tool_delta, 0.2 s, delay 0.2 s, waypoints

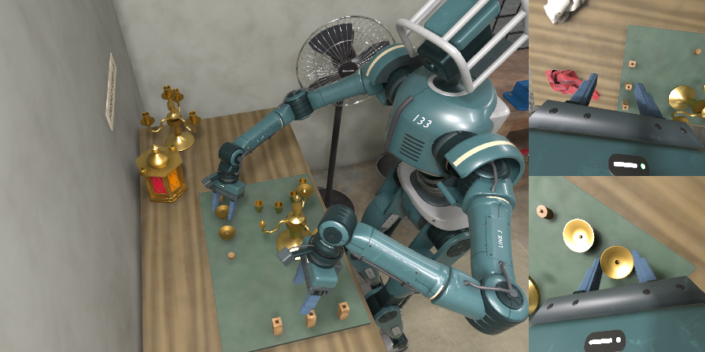R -167 1036 854, -19 93 -31, -85 0 53, 52. L 56 808 435, -29 95 -14, -12 11 99, 66. Base. Camera 1081, -2 72 70, 100 3 0

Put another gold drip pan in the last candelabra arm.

R526450446496499510497 L499501500499501501500 B499500500
